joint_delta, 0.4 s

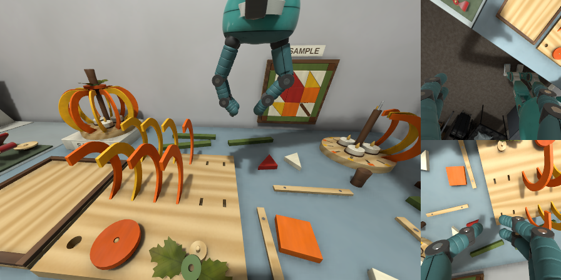R joints 105 73 -87 126 98 -79 24, 376 -194 174, 5 -3 -100, 64 77 1, 24, tips 0 -21 145, 12 20 147, -12 20 147. L joints 107 110 -70 124 -61 101 -49, 299 371 317, 1 0 -100, 0 -100 0, 126, tips 0 75 145, 12 -74 147, -12 -74 147. Torso joints 476. Base. Head -25 29. Camera 190 -39 235, 79 -37 -48, -43 -90 0

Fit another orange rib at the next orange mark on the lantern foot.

R531290512422498497549501t500500500i500500500m500500500 L502501501500502501500500 T499 B500500500
